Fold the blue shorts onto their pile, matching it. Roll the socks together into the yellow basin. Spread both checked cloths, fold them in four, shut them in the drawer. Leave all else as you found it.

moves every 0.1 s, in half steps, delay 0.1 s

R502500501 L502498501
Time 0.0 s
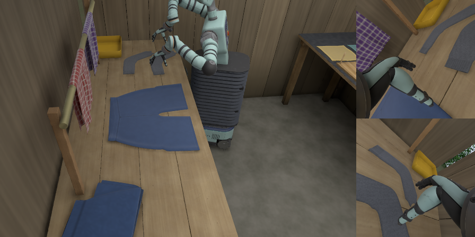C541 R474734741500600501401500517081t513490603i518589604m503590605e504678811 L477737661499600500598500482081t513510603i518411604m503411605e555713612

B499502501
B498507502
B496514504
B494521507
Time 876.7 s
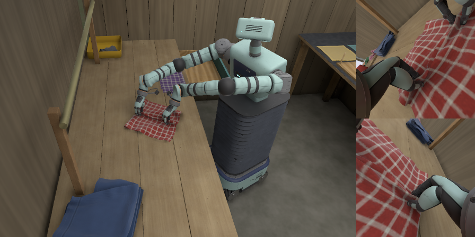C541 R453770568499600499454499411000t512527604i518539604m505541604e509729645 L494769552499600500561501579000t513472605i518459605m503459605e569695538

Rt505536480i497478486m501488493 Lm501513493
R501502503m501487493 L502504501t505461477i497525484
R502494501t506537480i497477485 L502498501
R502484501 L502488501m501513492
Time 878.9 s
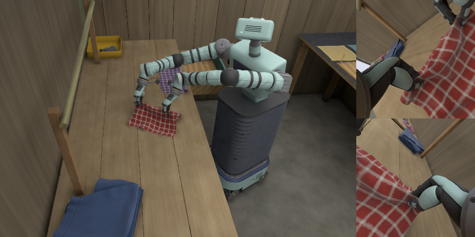C541 R453748568496600492454491412000t512527604i518539604m503540606e506720650 L493748552495600493561508579000t513471605i518458605m503459605e571679538

R504430500 L502432501
R503436499 L502438501498500499500
R505446498498504499500 L504446497498502499500
R511454497497508501500 L507454492497508501500
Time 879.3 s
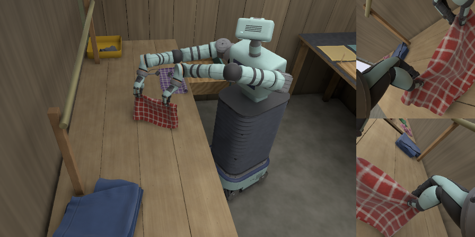C541 R453733568496600492454491412000t512527604i518539604m503540606e505713649 L493733552496600492561509579000t513471605i518458605m503459605e573672538

R524458490496514503500 L514458478496516503500
R538464485495518504500 L523464462495520502500
R548468479494522503500 L532468447494520503500
R556470474494522503500 L537470438495520504500e548470430
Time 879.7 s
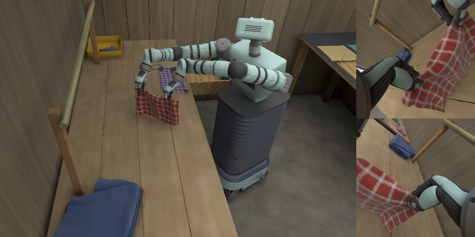C541 R459725565493599489444487418000t512527604i518539604m503540606e504711651 L496725546493599489570512571000t513471605i518458605m503460605e580665527

R558474473496520503500 L538474436496522503500
R557478475495522502500 L536478440494522503500
R555482475494522503500 L533482445494520503500
R552482476495520504500 L528482449495520504500
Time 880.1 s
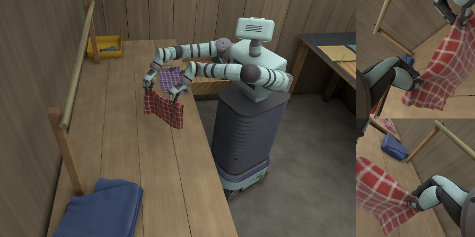C541 R471719559489598487431482429000t512527604i518539604m503540606e504708649 L504719532488598486580518558000t513471605i518458605m503460605e591662512

R549482477497520505500 L527484451497522505500
R550484475497522505500 L529486452497522505500
R553488474495522504500 L526486453495520504500
R550488475495522504500 L524488456495520504500
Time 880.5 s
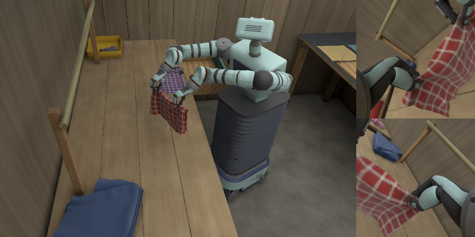C541 R482716554482597486422477442000t512527604i518539604m503540606e505706642 L509716521482597486587522543000t513471605i518458605m503460605e603663500

R540492481496518503500 L519492465498518504500
R530496487499512502500 L515496474498512504500
R516498495499506502500 L507498488
L504498497
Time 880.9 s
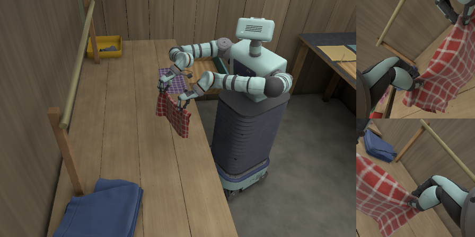C541 R489714550478597486416474452000t511527604i518538604m504540606e506704637 L512715514478597486591525533000t513471605i518458605m503460605e609665495

R501500503
hold
L502500501
hold
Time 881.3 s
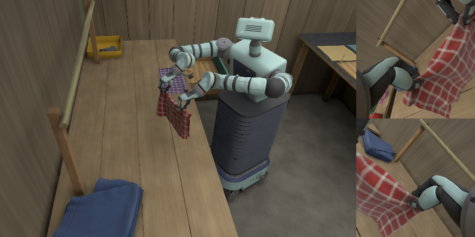C541 R489714550478597486416474452000t511527604i518538604m504540606e506704637 L512714514478597486591525533000t513471605i518458605m503460605e610665495

hold
hold
hold
hold
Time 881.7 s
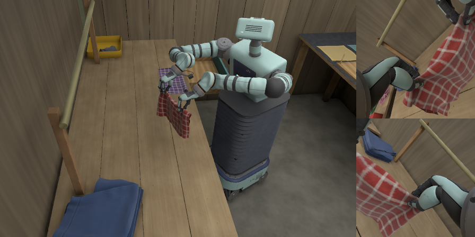C541 R489715550478597486416474452000t511527604i518538604m504540606e506704637 L512715514478597486591525533000t513471605i518458605m503460605e610665495

hold
hold
hold
hold
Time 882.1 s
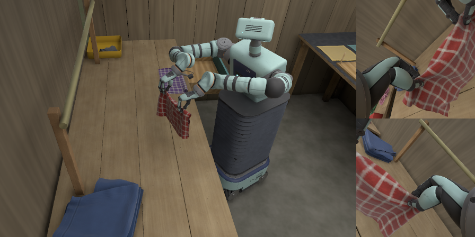C541 R489715550478597486416474452000t511527604i518538604m504540606e506704637 L512715514478597486591525533000t513471605i518458605m503460605e610665495

hold
hold
hold
hold
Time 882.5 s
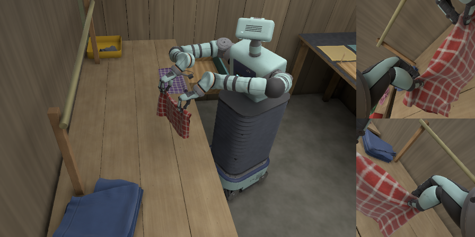C541 R489715550478597486416474452000t511527604i518538604m504540606e506704637 L512715514478597486591525533000t513471605i518458605m503460605e610665495

hold
hold
hold
hold
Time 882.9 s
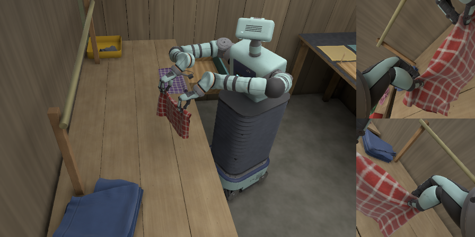C541 R489715550478597486416474452000t511527604i518538604m504540606e506704637 L512715514478597486591525533000t513471605i518458605m503460605e610665495

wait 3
B496500497
B487500492
R504498505 B475501484
B464501477
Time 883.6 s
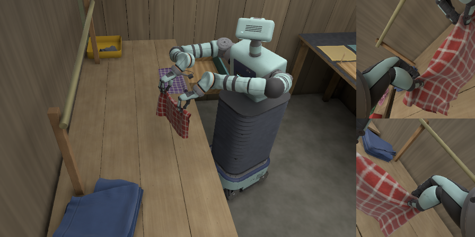C541 R490715553478597487415475453000t511527604i518538604m504540606e511704643 L513715517478597487592525531000t513471605i518458605m503460605e611665498

B455502470
B447502465
B441502461
B437503459
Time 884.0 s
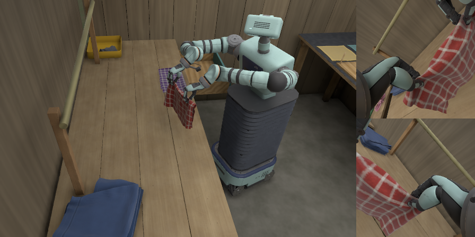C541 R504715578477597489411474462000t511527604i518538604m504540606e534704666 L523715540477597489594525522000t513471605i518458605m503460605e619665512

B435503458
B436503459
L503500499500502500500 B440503461
B445503463
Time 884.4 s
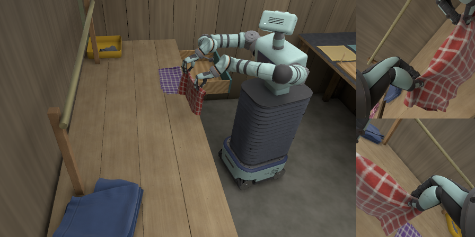C541 R525714608475597491407474473000t511527604i518538604m503540606e565704691 L539714568475597492596525510000t513471605i518458605m503460605e630665528

L497502496500500500500 B451502468
L498502499 B460501474
B471501481
B482501488
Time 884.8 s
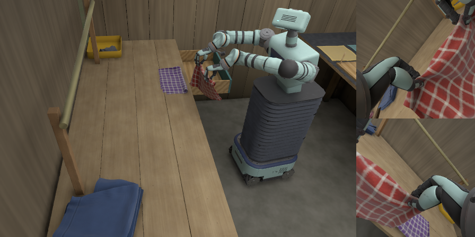C541 R542714628475596494405474482000t511527604i518538604m503540606e587704705 L553714587475596494597526501000t513471605i518458605m503460605e638665537

B493499495
B498493498
B498484498
B496473496
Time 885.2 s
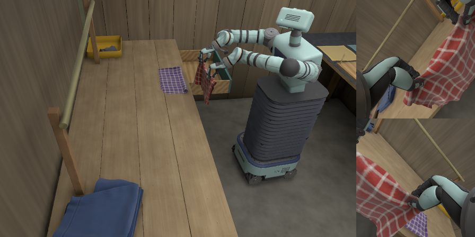C541 R544715632475597495405474483000t511527604i518538604m504540606e589704710 L553715590475597495597525499000t513471605i518458605m503460605e639665542

B494463495
B492454493
B491447491
B490442491
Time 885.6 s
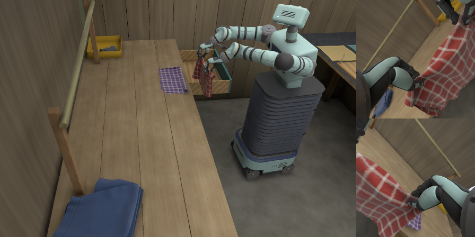C541 R543715653475597495405474485000t511527604i518538604m504540606e590704732 L552715611475597495597525497000t513471605i518458605m503460605e635665563

B489438490
B489435490
B489435490
B489437490
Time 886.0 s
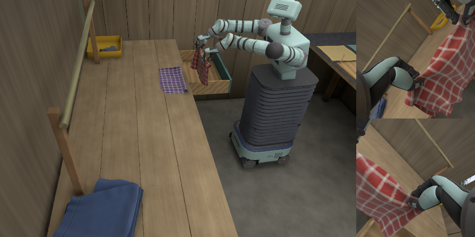C541 R542715686474597496404474488000t511527604i518538604m504540606e591704764 L550714644474597496597525495000t513471605i518458605m503460605e632665593

B490440490
B491445491
B492452492
B493461494
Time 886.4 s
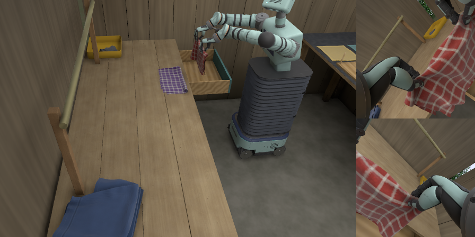C541 R542715717474597496404474491000t511527604i518538604m504540606e593704792 L548715675474597496596525492000t513471605i518458605m503460605e629665620

B495470495
B497480497
B498491499
hold
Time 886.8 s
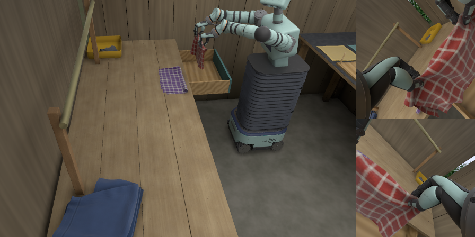C541 R542715731474597496404474492000t511527604i518538604m504540606e594704802 L548714689474597496596525491000t513471605i518458605m503460605e628665630

hold
hold
hold
hold
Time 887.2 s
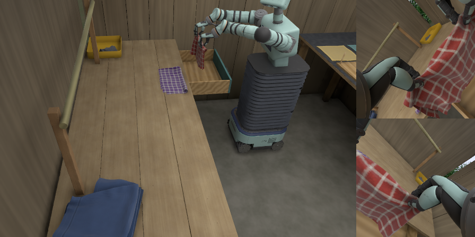C541 R542715730474597497404474492000t511527604i518538604m504540606e594704802 L548715688474597497596525491000t513471605i518458605m503460605e628665629

hold
hold
hold
hold
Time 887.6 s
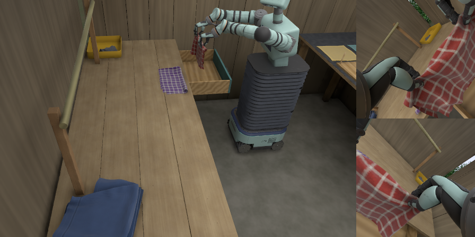C541 R542715730474597497404474492000t511527604i518538604m504540606e594704802 L548715688474597497596525491000t513471605i518458605m503460605e628665630

hold
hold
hold
hold
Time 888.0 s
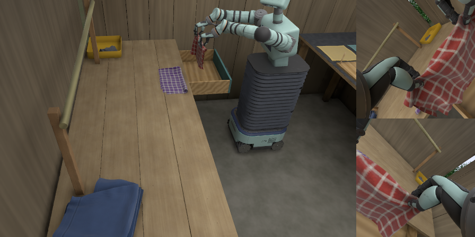C541 R542715730474597497404474492000t511527604i518538604m504540606e594704802 L548715688474597497596525491000t513471605i518458605m503460605e628665630

hold
hold
hold
hold
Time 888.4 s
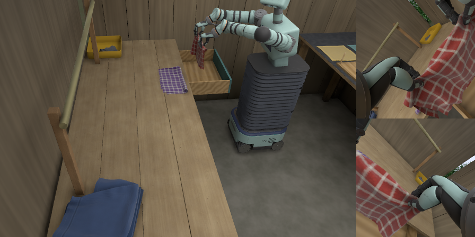C541 R542715730474597497404474492000t511527604i518538604m504540606e594704802 L548715688474597497596525491000t513471605i518458605m503460605e628665630

hold
R500508512 L500508512
R498518524 L498518524
R495528538 L495528538
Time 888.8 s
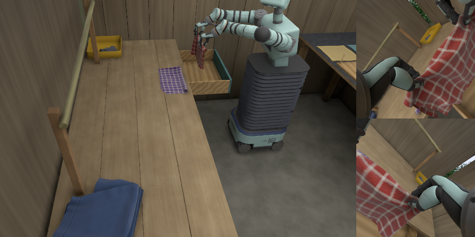C541 R542716732474597497404474492000t511527604i518538604m504540606e595705804 L548716689474597497596525491000t513471605i518458605m503460605e626666631

R492536548 L493538546
R490542547 L492542548
R490546543500498500500 L492544544500498500500
R491546536 L493546537
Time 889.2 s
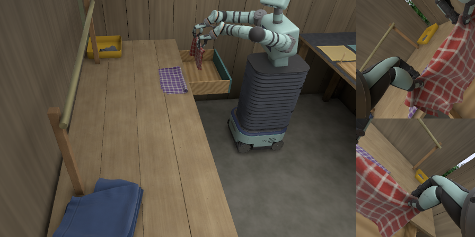C541 R540724741474597496404474492000t511527604i518538604m504540606e598711814 L546724699475597496596525491000t513471605i518458605m503460605e620670639

R492546535 L492548535
R492550530499500502500 L494550531499500502500
R492552527 L493552526498500504500
R492556523500500504500 L492556523499500506500e480534528
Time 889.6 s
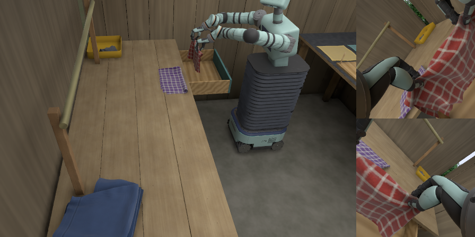C541 R538735748474596496404474491000t511527604i518538604m503540606e602717820 L544735706474597496596525491000t513471605i518458605m503460605e615677646

R491558520499500506500 L491560520501500507500
R489560517499500506500 L489560517499500506500
R486558513499500506500 L487558511499500506500
R485556506501500507500 L486558504500500509500
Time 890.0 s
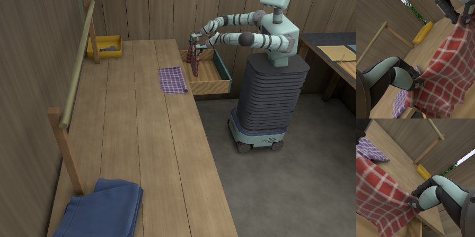C541 R535748753470595495405470491000t511527604i518538604m503540606e606725823 L541748711470595495595529491000t513471605i518458605m503460605e611687651

R482554499500500509500e507524492 L482554499500500509500
R473552494498500508500 L473552494499500506500
R466548495499500506500 L467548493499500506500
R471538495500500504500 L471538495499500506500e496530520
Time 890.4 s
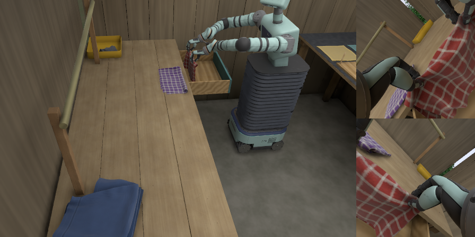C541 R529760752465594495407465491000t511527604i518538604m503540606e607730820 L535760711465594494594534491000t513471605i518458605m503460605e609697654

R477524496500500504500 L478524495e496522516
R489510499 L489510496e498514508
Le498508504
hold
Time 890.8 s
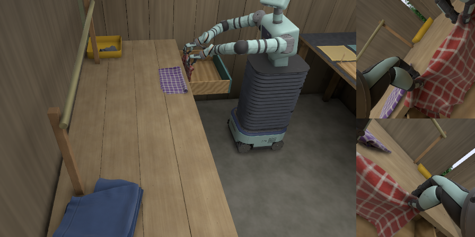C541 R524765752463593495408463491000t511527604i518538604m503540606e606731818 L531765710464593494593536491000t513471605i518458605m503460605e609700656

R503500499 L503500499
hold
hold
hold
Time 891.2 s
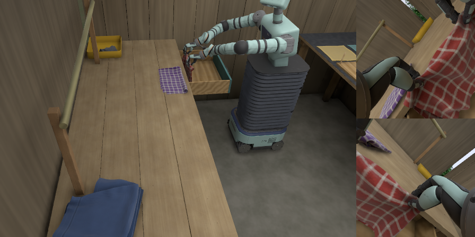C541 R525765752463593495408463491000t511527604i518538604m503540606e606732817 L531765710463593494593536491000t513471605i518458605m503460605e609700656

hold
hold
hold
hold
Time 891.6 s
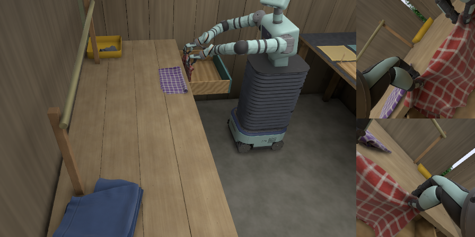C541 R525765752463593495408463491000t511527604i518538604m503540606e606732817 L531765710463593494593536491000t513471605i518458605m503460605e609700656

hold
hold
hold
hold
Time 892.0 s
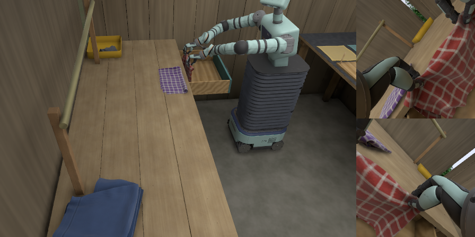C541 R525765752463593495408463491000t511527604i518538604m503540606e606732817 L531765710463593494593536491000t513471605i518458605m503460605e609700656

hold
hold
hold
hold
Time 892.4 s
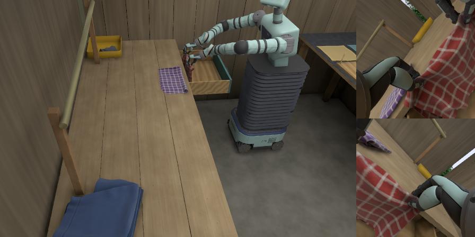C541 R525765752463593495408463491000t511527604i518538604m503540606e606732817 L531765710463593494593536491000t513471605i518458605m503460605e609700656

hold
hold
hold
hold
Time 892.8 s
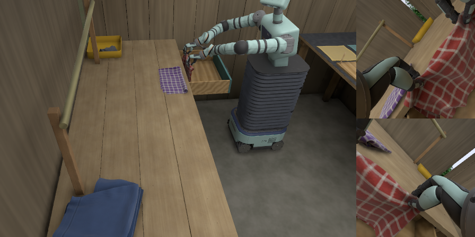C541 R525765752463593495408463491000t511527604i518538604m503540606e606732817 L531765710463593494593536491000t513471605i518458605m503460605e609700656

hold
hold
hold
hold
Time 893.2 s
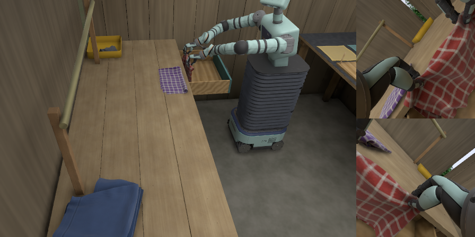C541 R525765752463593495408463491000t511527604i518538604m503540606e606732817 L531765710463593494593536491000t513471605i518458605m503460605e609700656

hold
R503508499 L503508499
R504518500499500497500 L504518500
R511524501i496476485 L511526501501500498500
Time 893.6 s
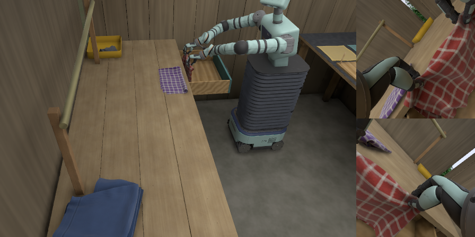C541 R525767752463593495408463491000t511527604i518538604m503540606e607732817 L531766710463593494593536491000t513471605i518458605m503460605e609701656

R517526502500500496500 L518526501500500496500
R526520503501500494500 L528520504501500494500e500502500
R534514505501500494500 L534514505501500494500
R540510506501500494500 L540510506501500494500
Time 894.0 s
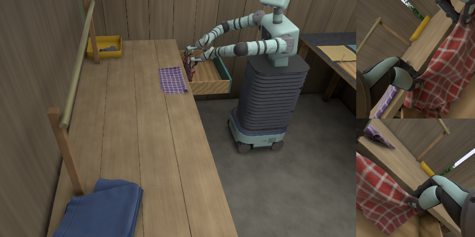C541 R529772752467594495406467491000t511527604i518538604m504540606e609735819 L535772711467594495594533491000t513471605i518458605m503460605e609703656

R545510506502500492500 L543510505502500492500
R541512504502500492500e509498516 L541512504500500491500
R537516504500500491500 L538516505500500491500
R534520505500500491500 L534520505500500491500
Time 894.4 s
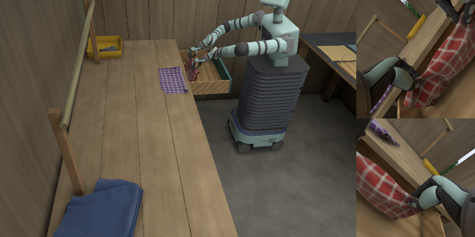C541 R538774754472596496405472491000t511527604i518538604m504540606e611735823 L544774712472596495596528491000t513471605i518458605m503460605e609703654

R533522507502500492500 L532522504500500491500
R534522505503500490500 L534522505502500492500e500504500
R532524504501500489500 L532524504503500490500
R532524504500500491500 L532524504501500489500
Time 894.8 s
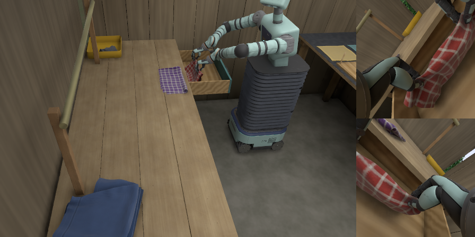C541 R545780755479598497403479491000t511527604i518538604m504540606e614737825 L551779713478598497597521492000t513471605i518458605m503460605e610704653

R532524504500500491500 L532524504500500491500
R530524503502500492500 L531524506500500491500
R529524505502500492500 L529524505502500492500
R525520505501500494500 L524520502501500494500
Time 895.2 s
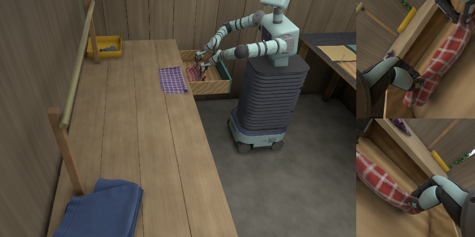C541 R552785756485599498402485491000t510527604i518538604m504540606e616739826 L558785714485599497599514492000t513471605i518458605m503460605e610707653

R518514501500500496500 L518514501500500496500
L511508501
R504502500501500498500
Rt508539479
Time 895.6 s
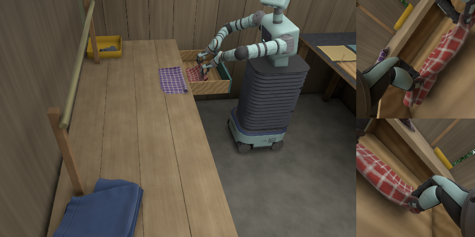C541 R555788756488599498401488491000t510527604i518538604m504540606e617740826 L561788714488599498599512492000t513471605i518458605m503460605e610708653

hold
hold
R504504500 L506504501501500498500
R511510501499500497500 L511510501
R515516502500500496500 L515516502500500496500
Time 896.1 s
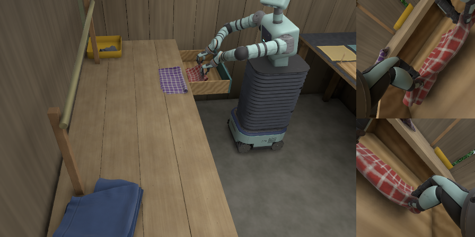C541 R555789757489599498401488491000t510527604i518538604m504540606e617740827 L562789715489599498599511492000t513471605i518458605m503460605e610709653

R517520502500500496500 L518522501501500494500e499506506
R520524502501500494500 L520524502501500494500
R520526502501500494500 L519524503500500496500
R519524503501500494500e504502502 L520524502500500496500
